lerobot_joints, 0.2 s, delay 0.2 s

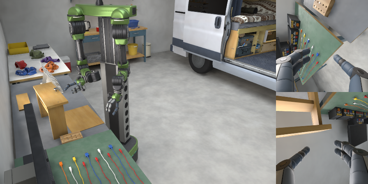R joints -59 -3 106 -82 -104 -16, 483 10 350, 98 -4 -20, 5 100 6, 63, tips 0 -41 145, 12 39 147, -12 39 147. L joints 25 -21 126 0 -100 -27, 410 327 212, 70 0 -71, -71 6 -70, 61, tips 0 39 145, 12 -39 146, -12 -39 147. Torso joints 750. Base. Camera 1551 1183 1045, -79 -44 -43, -48 88 -1
{"right_j1.pos": -58.9, "right_j2.pos": -2.9, "right_j3.pos": 106.3, "right_j4.pos": -81.9, "right_j5.pos": -103.9, "right_j6.pos": -16.2, "right_grip.pos": 50, "right_thumb_x.pos": 0.0, "right_thumb_y.pos": -40.6, "right_thumb_z.pos": 145.5, "right_index_x.pos": 11.5, "right_index_y.pos": 39.1, "right_index_z.pos": 146.8, "right_middle_x.pos": -11.5, "right_middle_y.pos": 39.2, "right_middle_z.pos": 146.5, "left_j1.pos": 24.7, "left_j2.pos": -20.5, "left_j3.pos": 125.7, "left_j4.pos": 0.2, "left_j5.pos": -100.0, "left_j6.pos": -27.2, "left_grip.pos": 49, "left_thumb_x.pos": 0.0, "left_thumb_y.pos": 39.5, "left_thumb_z.pos": 145.2, "left_index_x.pos": 11.5, "left_index_y.pos": -38.9, "left_index_z.pos": 146.4, "left_middle_x.pos": -11.5, "left_middle_y.pos": -38.8, "left_middle_z.pos": 146.5, "t1.pos": 750.0, "forward.pos": 0.0, "left.pos": 0.0, "turn_left.pos": 0.0}

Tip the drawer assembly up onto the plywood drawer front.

{"right_j1.pos": -60.4, "right_j2.pos": -10.1, "right_j3.pos": 105.4, "right_j4.pos": -98.0, "right_j5.pos": -100.4, "right_j6.pos": -38.8, "right_grip.pos": 50, "right_thumb_x.pos": 0.0, "right_thumb_y.pos": -39.9, "right_thumb_z.pos": 146.1, "right_index_x.pos": 11.5, "right_index_y.pos": 39.4, "right_index_z.pos": 146.8, "right_middle_x.pos": -11.5, "right_middle_y.pos": 38.9, "right_middle_z.pos": 147.2, "left_j1.pos": 24.7, "left_j2.pos": -20.5, "left_j3.pos": 125.7, "left_j4.pos": 0.2, "left_j5.pos": -100.0, "left_j6.pos": -27.2, "left_grip.pos": 49, "left_thumb_x.pos": 0.0, "left_thumb_y.pos": 39.4, "left_thumb_z.pos": 145.2, "left_index_x.pos": 11.5, "left_index_y.pos": -39.4, "left_index_z.pos": 146.5, "left_middle_x.pos": -11.5, "left_middle_y.pos": -39.4, "left_middle_z.pos": 146.5, "t1.pos": 750.0, "forward.pos": 0.0, "left.pos": 0.1, "turn_left.pos": 0.0}
